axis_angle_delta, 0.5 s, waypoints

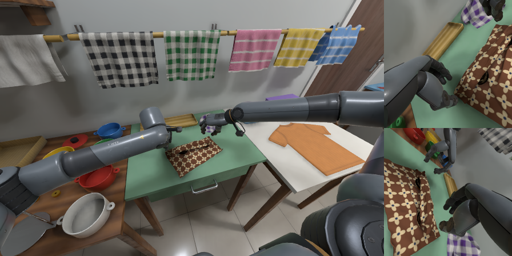R 578 -253 875, 29 6 -96, 52 83 21, 28, tips 17 25 124, 26 69 125, 6 69 124, -13 40 66. L 580 -39 855, -11 5 -99, -95 28 12, 38, tips 17 -20 124, 26 -74 124, 6 -74 125, -13 -40 67. Base. Head -17 40. Camera 131 -25 1318, 73 -23 -64, -30 -95 0

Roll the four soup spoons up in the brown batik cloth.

right position: 0.0 0.0 0.0; gripper: 2.8; thumb: 0.0 0.0 0.0; index: 0.0 0.0 0.0; middle: 0.0 0.0 0.0; ring: 0.0 0.0 -0.1
left position: 0.1 0.0 -0.5; rotation: 0.04 0.52 0.85 9.3; gripper: 3.9; thumb: 0.0 0.0 0.0; index: 0.0 0.0 0.0; middle: 0.0 0.0 0.0; ring: 0.0 0.0 -0.1
base: 0.0 0.0 0.0
